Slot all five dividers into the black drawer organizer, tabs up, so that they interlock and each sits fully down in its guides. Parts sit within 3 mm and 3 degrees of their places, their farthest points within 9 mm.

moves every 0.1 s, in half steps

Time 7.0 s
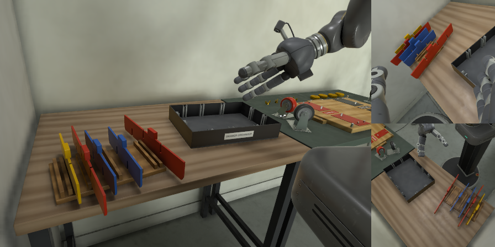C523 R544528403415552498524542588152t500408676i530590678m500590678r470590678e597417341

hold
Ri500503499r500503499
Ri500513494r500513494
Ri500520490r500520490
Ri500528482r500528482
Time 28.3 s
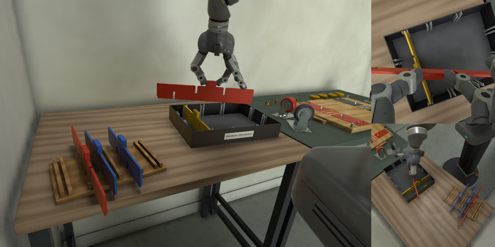C523 R528539451502594533600497502031t500472675i530595676m500526677r470608670e538432338

R561502573501466502500
R563512572503464501500
R558522568501466502500
R541536548501472502500
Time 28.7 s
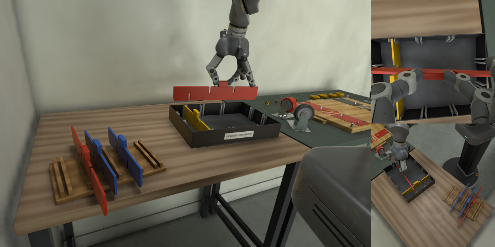C523 R541543467493594532596497528031t500472675i530595676m500526677r470608670e550433354

R523544526501480502500
R508528509
R501510502500498500500
hold
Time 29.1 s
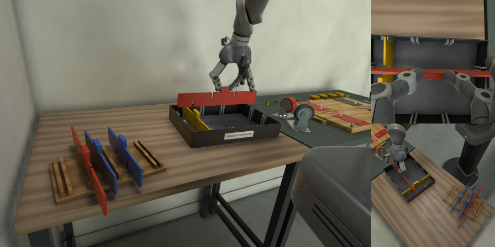C523 R543548469491594532594497534031t500472675i530595676m500526677r470608670e554436360

hold
hold
R500510500502500496500
R501522502503500493500
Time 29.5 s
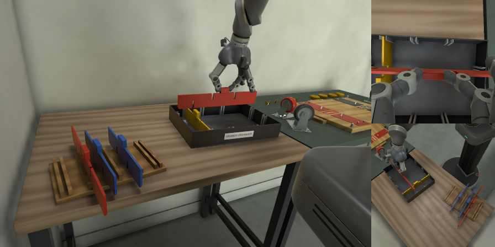C523 R542550469493594533594495534031t500472675i530595676m500526677r470608670e553436360

R498528501501500494500
R500526500
R499520498
R499514498
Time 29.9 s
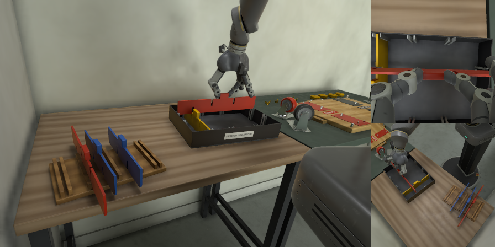C523 R542555469494594533594494534031t500472675i530595676m500527678r470608670e551438362

R497516499
R497518499
R500520500
R503522501
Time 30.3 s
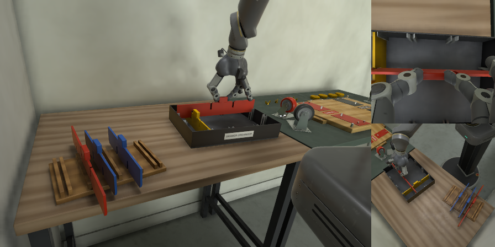C523 R542559469494594533594494534031t500472675i530595676m500527678r470608670e550440363

R506524501
R504526502498500501500
R503528501499500503500
R503530501499500503500
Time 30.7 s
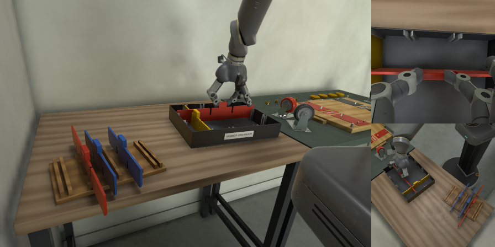C523 R542565469493594533594495534031t500472675i530595676m500527678r470608670e551442366

R500528500
R499524498
R499514498501500502500
hold
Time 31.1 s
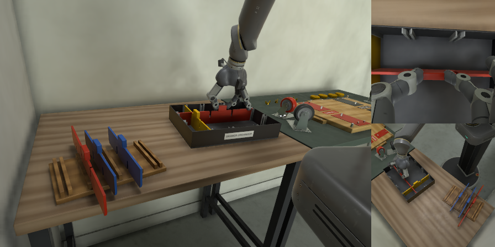C523 R542568469492594533594496534031t500473675i530595676m500527678r470608670e552443368

hold
R500504500t500518494m500471489
R500498500t500506498m500490497
Rt500499500m500501500
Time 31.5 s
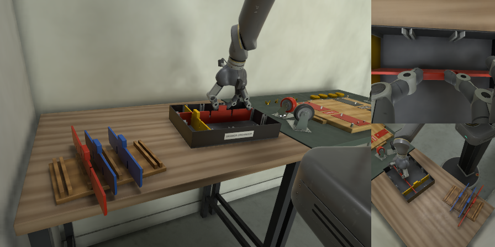C523 R542567469492594533594496534033t500472675i530595676m500528678r470608670e552443367

Rt500498500m500502500
Rt500497500m500503500
Rt500496500m500503500
Rt500488500i500514493m500510500r500508494
Rt500488500i500520489m500509500r500512491
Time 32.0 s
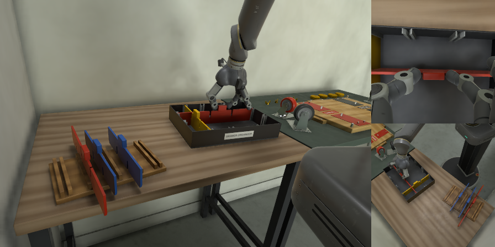C523 R542567469492594533594496534047t500464675i530602673m500535678r470611668e551443367

Ri500520488r500512490
R500498500i500515489m500502500r500509492
R499478498t500496501i500511491m500503500r500507494
R498452497499502498500t500498501
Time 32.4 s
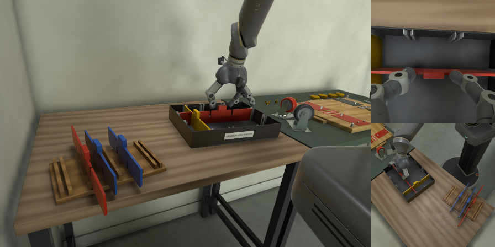C523 R542564469492594533594496534060t500457676i530621660m500540678r470623658e551442366

R481436481497510499500i500505496
R461434460494520499500
R443450441492526498500
R433474429492528498500
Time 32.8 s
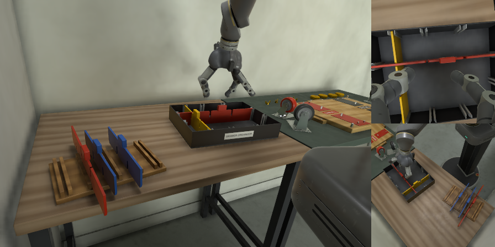C523 R533552459497596529598497519062t500456676i530625657m500541678r470625657e545437355

R427492423492528498500
R426498421492528498500t500503500m500497500
R426500421493528500500t500505500m500495500
R424502422493528500500t500501500m500499500
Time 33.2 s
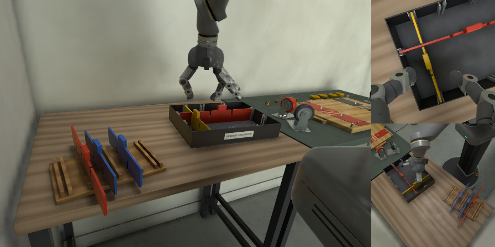C523 R517551442503597524600497497057t500459676i530625657m500539678r470625657e534437341

R426502421493528500500t500506499i500499501m500492499r500499501
R427500423493526500500t500502500i500500499m500498500r500500499
R428500422491526501500t500506499i500499501m500492499r500499500
R428500422491526501500t500501500i500501499m500501500r500501499
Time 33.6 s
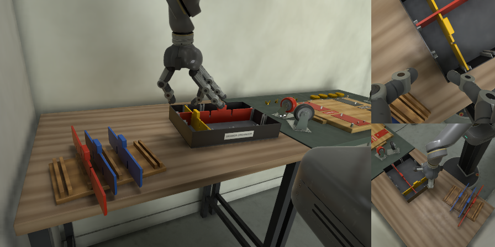C523 R501551424507598518597497476048t500462676i530622660m500533678r470620661e525439329

R428500425492526502500i500504497r500505496
R427500423492528502500i500503497r500505496
R429500424492528502500i500501499
R428500425493526504500
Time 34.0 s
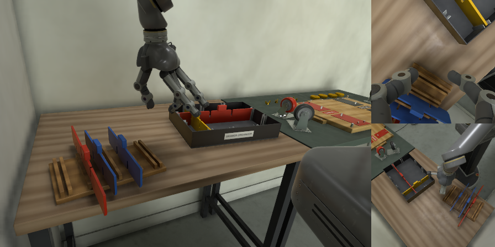C523 R484551407508599511590497456050t500462676i530625657m500536678r470624658e519442319

R429500424493526504500
R428500422493526504500
R428500422493526504500
R429500424493526504500
